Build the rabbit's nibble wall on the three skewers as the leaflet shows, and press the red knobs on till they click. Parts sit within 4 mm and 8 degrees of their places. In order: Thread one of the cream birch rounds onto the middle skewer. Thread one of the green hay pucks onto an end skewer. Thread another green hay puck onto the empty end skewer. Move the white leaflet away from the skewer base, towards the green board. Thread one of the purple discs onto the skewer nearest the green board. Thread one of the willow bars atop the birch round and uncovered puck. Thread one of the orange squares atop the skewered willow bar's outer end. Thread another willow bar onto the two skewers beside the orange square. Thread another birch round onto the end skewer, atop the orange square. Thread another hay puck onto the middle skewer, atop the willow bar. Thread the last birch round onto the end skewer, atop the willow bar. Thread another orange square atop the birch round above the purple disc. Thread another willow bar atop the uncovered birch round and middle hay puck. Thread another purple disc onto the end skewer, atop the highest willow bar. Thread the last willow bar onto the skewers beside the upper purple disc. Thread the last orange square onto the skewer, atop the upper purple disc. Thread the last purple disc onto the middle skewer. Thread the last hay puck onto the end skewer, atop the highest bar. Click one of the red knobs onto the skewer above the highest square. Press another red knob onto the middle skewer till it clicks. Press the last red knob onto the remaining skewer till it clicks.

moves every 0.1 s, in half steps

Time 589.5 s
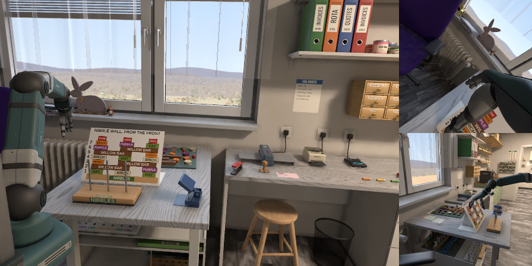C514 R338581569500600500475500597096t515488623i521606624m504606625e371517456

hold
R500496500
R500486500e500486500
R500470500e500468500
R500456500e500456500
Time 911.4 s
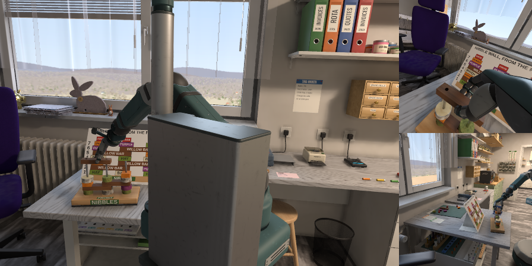C514 R393600525456589492473496596025t515525624i524567625m506564625e482513448

hold
hold
hold
R500512500501498497500
R499524498502496496500
R499542498502496496500
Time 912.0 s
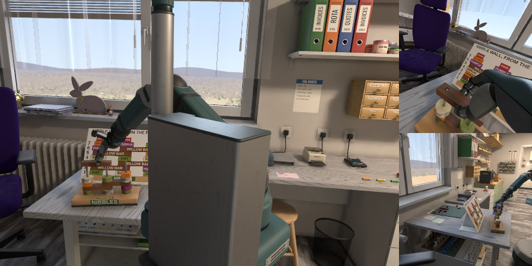C514 R393603525457590492472495596025t515525624i524568625m506564625e481514448

R500554500
R502554499
R502542499
R500528500
R500520500
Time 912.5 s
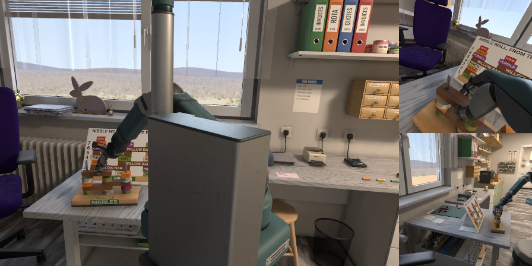C514 R393614525458590492471495596025t515525624i524568625m506564625e479520451

R499512498
R501506497
hold
hold
R500500500
hold
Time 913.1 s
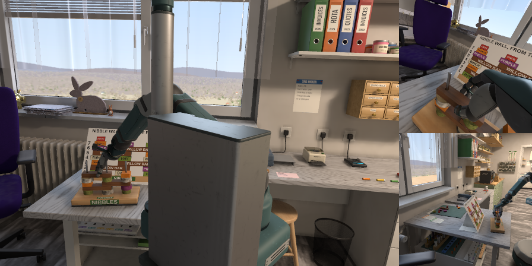C514 R393615525458590492471495596025t515525624i524568625m506564625e478521451

Rt501512497i499495499m500493497
Rt500504499i500499500m500498499
R500496500t500499500i500501500m500501500
Rt500497500i500503500m500503500
R502494499t500495500i500505500m500505500
R501490497t500483500i500517500m500520500
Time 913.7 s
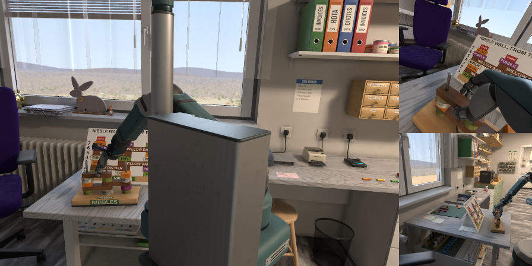C514 R393615525458590492471495596030t515523624i524570625m506567625e478521451

R502482499t500487500i500513500m500517500
R516472502
R534464504500504500500i500502500
R565460507500508500500
R589462507499512498500
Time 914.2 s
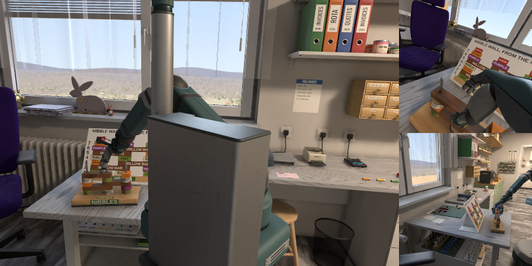C514 R400608526457590493474495596060t515509624i524584625m506585625e483514449

R607468508499514498500
R610472505499514498500
R612478504499514498500
R613480503499516498500
R616482504499516498500
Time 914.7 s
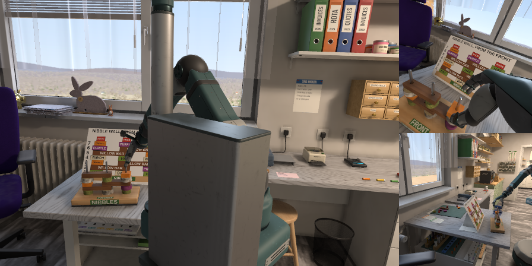C514 R428601527457590498487495599060t515509624i524584625m506585625e497500445

R615484502499516498500
R614486500499518498500
R614486500497518499500
R615486499499518498500
R616488496499520498500
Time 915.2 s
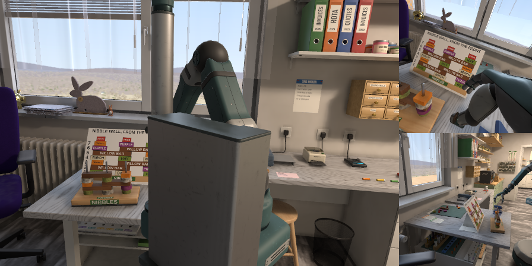C514 R457597527458590505502496600060t515509624i524584625m506585625e510491439

R616490496499520498500
R616490496499520498500
R616490494499522498500
R618490492497522499500
R618492492499524498500
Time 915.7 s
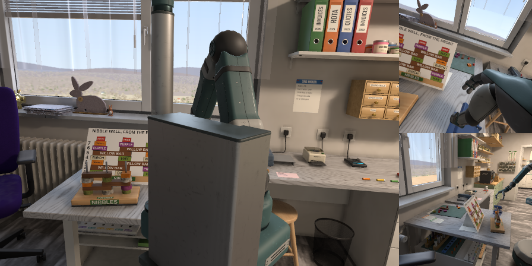C514 R486594525459591512521497598060t515509624i524584625m506585625e521485432

R618492492499524498500
R618494492499524498500
R618494492499526498500
R620494491499526498500
R620496491499526498500
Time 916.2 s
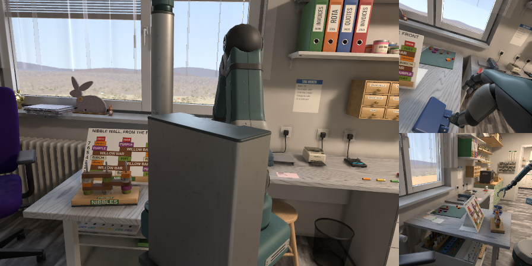C514 R514592523463591519542498591060t515509624i524584625m506585625e529482426

R620496491499526498500
R620498491497528499500
R620498491497528499500
R621498490499528498500
R621500490499526498500
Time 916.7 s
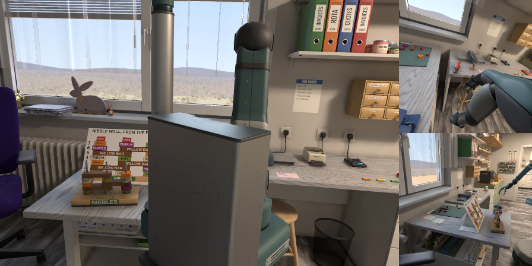C514 R543592521468591526562499579060t515509624i524584625m506585625e535481423

R623502492499526498500
R620502491500526500500
R621504490500526500500
R621506490499526498500
R621508490499524498500
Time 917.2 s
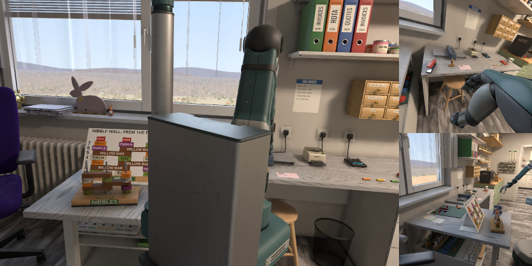C514 R570592519474591532577500564060t515509624i524584625m506585625e542482425

R621510490499524498500
R620514489500524500500
R619520487500524500500
R615524487500520500500
R594532489499516498500
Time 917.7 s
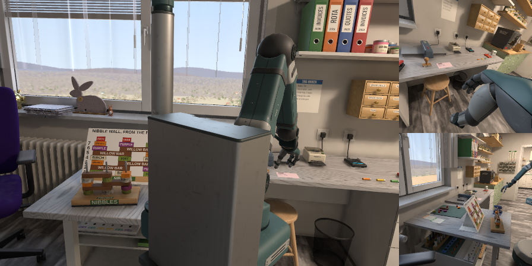C514 R601596517481591536589501546060t515509624i524584625m506585625e553487431

R569536492499512498500
R539524493
R517510496
hold
hold
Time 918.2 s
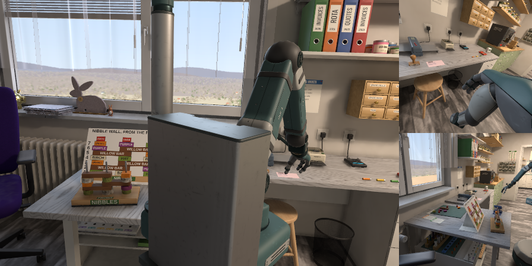C514 R610601516483591537591500541060t515509624i524584625m506585625e558490434

hold
hold
B502500500
B509500498
R500500500 B520500496
